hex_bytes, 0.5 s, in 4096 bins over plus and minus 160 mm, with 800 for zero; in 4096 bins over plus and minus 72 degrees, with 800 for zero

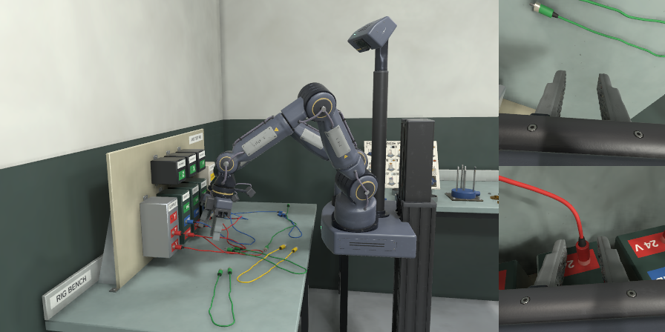R -195 496 1601, -39 91 -12, -19 -21 -96, 34. L -113 411 1216, -21 98 -5, 23 0 -97, 34. Base. Camera 574, 0 16 99, 100 2 0

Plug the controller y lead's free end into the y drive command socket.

9687504637AB83E6F4B1F7FE803803800800800B08800800800
